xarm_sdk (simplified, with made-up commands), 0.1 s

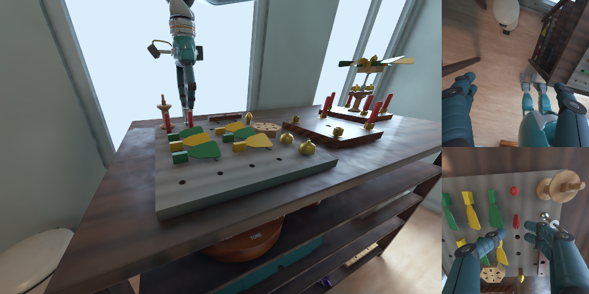R 577 -226 111, -1 0 -100, 97 -23 -1, 29, tips 0 -24 145, 12 22 146, -12 22 146. L 472 243 299, 0 0 -100, 0 -100 0, 126, tips 0 75 145, 12 -74 147, -12 -74 147. Base. Head -35 25. Camera 175 -53 169, 74 -52 -42, -57 -82 0
right.set_servo_cartesian([577.3, -225.9, 110.6, -179.6, 0.0, 76.9])
right.set_gripper_position(196)
right.move_thumb(0.0, -23.8, 145.2)
right.move_index(11.5, 22.4, 146.3)
right.move_middle(-11.5, 22.3, 146.3)
left.set_servo_cartesian([472.5, 243.2, 299.2, 180.0, 0.2, 0.0])
left.set_gripper_position(850)
left.move_thumb(0.0, 75.1, 145.4)
left.move_index(11.5, -74.0, 146.6)
left.move_middle(-11.5, -74.0, 146.6)
base.move(0.0, 0.0, 0.0)
head.move(-35.0, 25.0)

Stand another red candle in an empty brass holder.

right.set_servo_cartesian([577.3, -226.0, 107.1, -179.6, 0.0, 76.9])
right.set_gripper_position(190)
right.move_thumb(0.0, -21.9, 145.2)
right.move_index(11.5, 20.5, 146.3)
right.move_middle(-11.5, 20.3, 146.3)
left.set_servo_cartesian([472.4, 243.2, 299.1, 180.0, 0.2, 0.0])
base.move(-0.1, -0.2, 0.0)
head.move(-34.9, 25.0)
